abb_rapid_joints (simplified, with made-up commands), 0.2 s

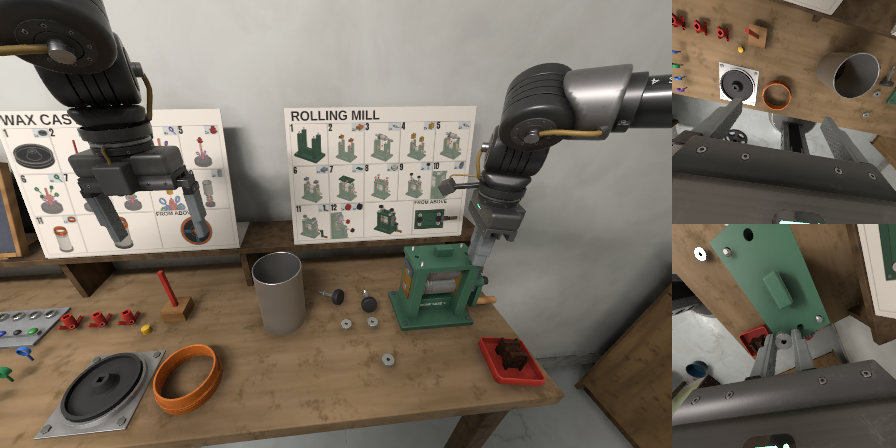R joints 137 36 -129 102 -76 34 75, 508 -328 185, 0 0 -100, 96 -30 0, 22. L joints 148 22 -126 97 -76 51 154, 486 227 292, 0 0 -100, 0 -100 0, 110. Torso joints 600. Base. Camera 140 -9 499, 85 -8 -52, -10 -100 0
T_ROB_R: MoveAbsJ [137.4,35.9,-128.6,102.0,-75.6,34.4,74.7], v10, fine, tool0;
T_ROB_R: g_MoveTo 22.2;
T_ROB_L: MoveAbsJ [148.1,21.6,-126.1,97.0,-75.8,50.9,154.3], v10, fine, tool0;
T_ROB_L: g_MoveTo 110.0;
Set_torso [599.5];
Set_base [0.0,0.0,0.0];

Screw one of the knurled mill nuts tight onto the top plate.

T_ROB_R: MoveAbsJ [137.0,36.0,-127.9,101.7,-76.3,34.4,107.8], v20, fine, tool0;
T_ROB_R: g_MoveTo 12.2;
T_ROB_L: MoveAbsJ [148.2,21.4,-126.2,96.8,-75.9,51.1,154.1], v10, fine, tool0;
Set_torso [598.5];
